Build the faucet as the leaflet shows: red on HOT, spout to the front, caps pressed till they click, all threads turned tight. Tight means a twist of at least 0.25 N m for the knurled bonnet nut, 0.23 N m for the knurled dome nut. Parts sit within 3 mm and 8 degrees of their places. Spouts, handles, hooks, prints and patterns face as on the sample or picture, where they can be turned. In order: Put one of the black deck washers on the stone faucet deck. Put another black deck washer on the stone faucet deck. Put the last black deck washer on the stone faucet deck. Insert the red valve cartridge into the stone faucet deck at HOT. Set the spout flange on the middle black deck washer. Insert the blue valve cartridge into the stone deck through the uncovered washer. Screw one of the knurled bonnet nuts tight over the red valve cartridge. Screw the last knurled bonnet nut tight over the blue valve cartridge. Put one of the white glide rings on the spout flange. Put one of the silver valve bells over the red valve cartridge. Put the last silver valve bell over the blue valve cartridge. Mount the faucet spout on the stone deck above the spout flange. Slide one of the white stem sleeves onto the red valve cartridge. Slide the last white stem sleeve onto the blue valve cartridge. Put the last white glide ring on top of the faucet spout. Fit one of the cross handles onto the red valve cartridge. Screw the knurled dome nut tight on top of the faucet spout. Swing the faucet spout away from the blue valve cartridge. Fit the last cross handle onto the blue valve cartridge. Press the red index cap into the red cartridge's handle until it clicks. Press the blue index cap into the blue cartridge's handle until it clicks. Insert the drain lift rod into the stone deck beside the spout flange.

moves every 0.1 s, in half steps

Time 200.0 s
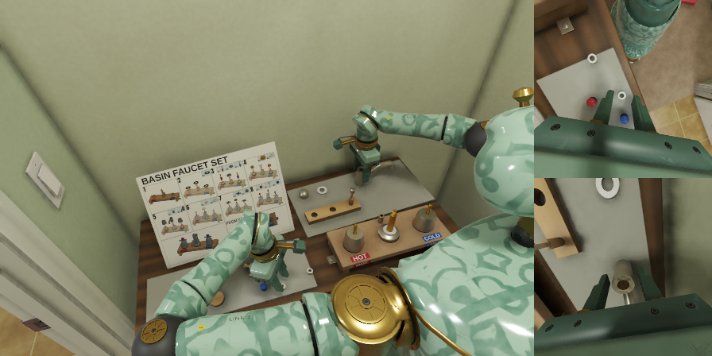C544 R560694443501600500476500597049e617630401 L489694351522597491462500408032e443629292

R501512498
hold
hold
hold
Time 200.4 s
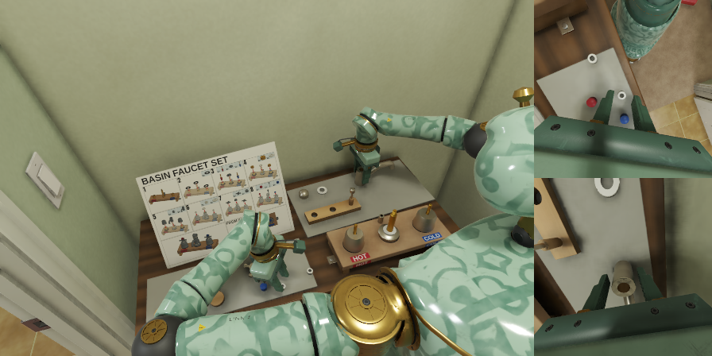C544 R560695443500600500476500597049e617631401 L489694351522597491462500408032e443629292

R500500500499498502473
hold
R501500498500500500500
hold
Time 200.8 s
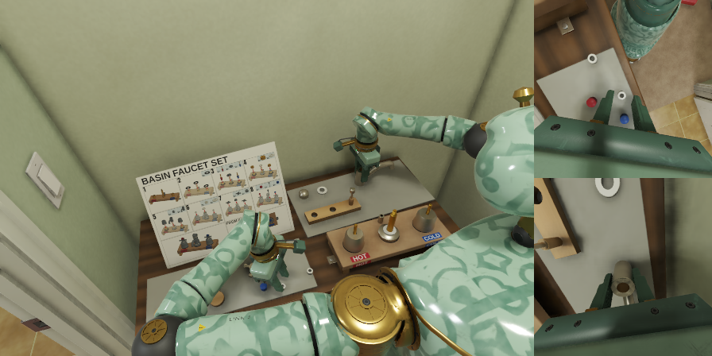C544 R560695443500600500475500597033e617632401 L489694351522597491462500408032e443629292

hold
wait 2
R500490500
R500480500
R501462498
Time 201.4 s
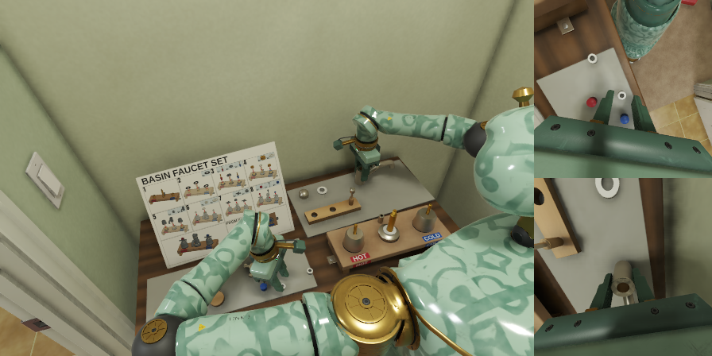C544 R559693443500600500475500597034e617631401 L489695351522597491462500408032e443629292

R501448498
R501442498
R500444500
R500458500
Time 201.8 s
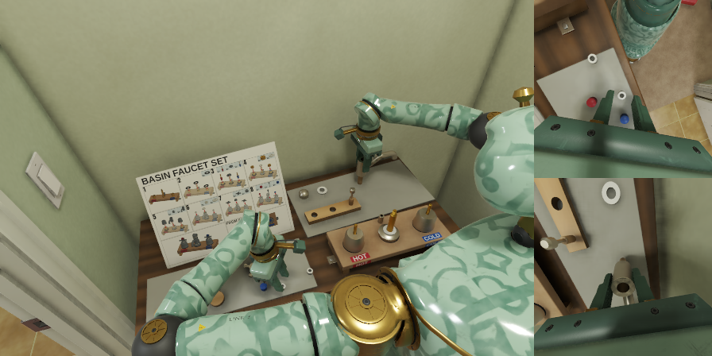C544 R560682443500600500475500597034e618624401 L489694351522597491462500408032e443629292

R501470496
R503478487501502498500
R505480473501504498500
R509476450500506500500
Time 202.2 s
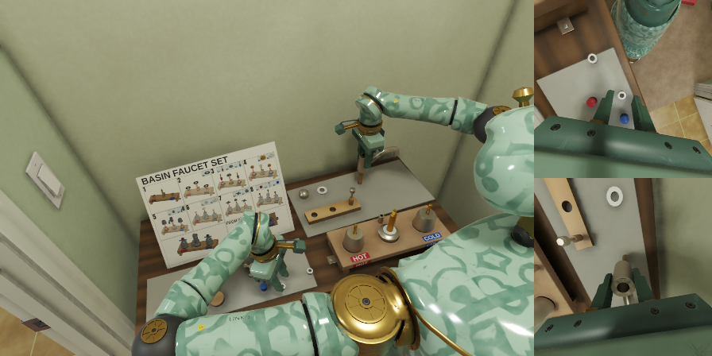C544 R560677441500600500476500597034e621621401 L489695351522597491462500408032e443629292

R512466431500508500500e552486508
R516458418498510499500
R515456410498510499500
R513456408500512497500
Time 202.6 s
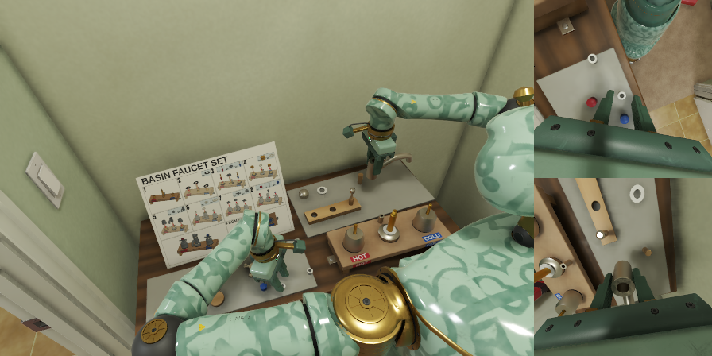C544 R563669424500600501484499599034e631617403 L489694351522597491462500408032e443629292

R516456408500512497500
R516456408497510497500
R516456408497510497500
R515456407498512499500
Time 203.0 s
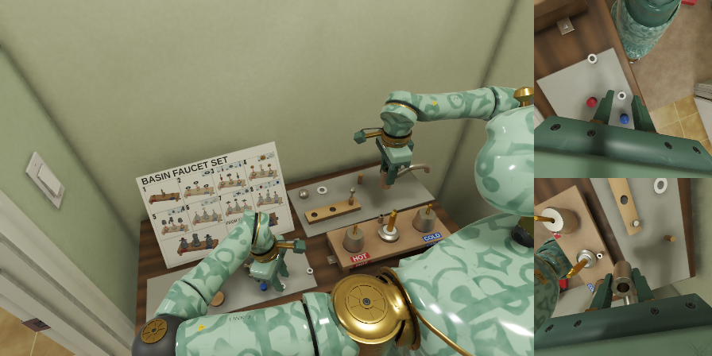C544 R566660404502600501492499600034e637612402 L489694351522597491462500408032e443629292

R515456410498512499500
R514458414498510499500
R513462421498508499500e494490498
R510472440498506499500
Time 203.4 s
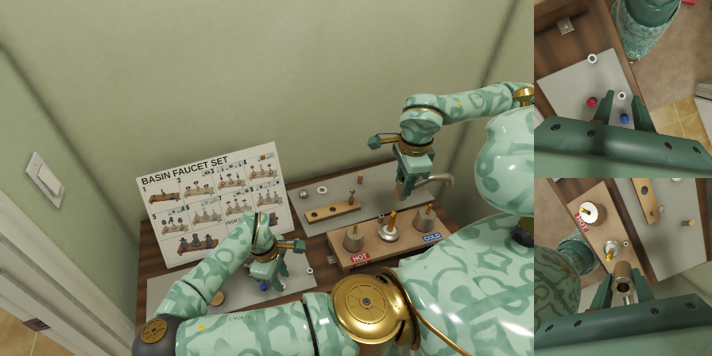C544 R569653388502600501499499600034e637608402 L489694351522597491462500408032e443629292

R506482463497504497500
R501494480
R501504493500502500500
R501510498
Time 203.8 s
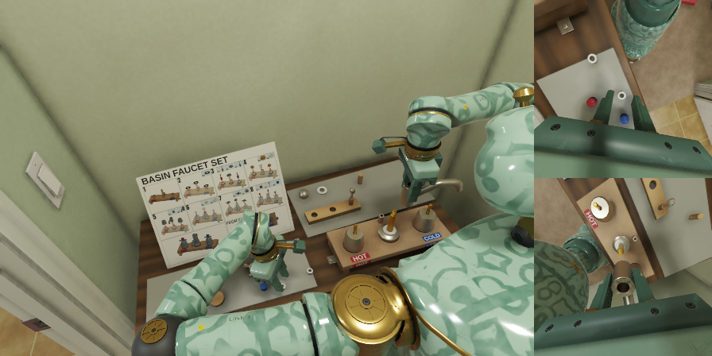C544 R570650381503600500502500600034e636608402 L489694351522597491462500408032e443629292

R501512498
R501510498
R500506500
R500502500
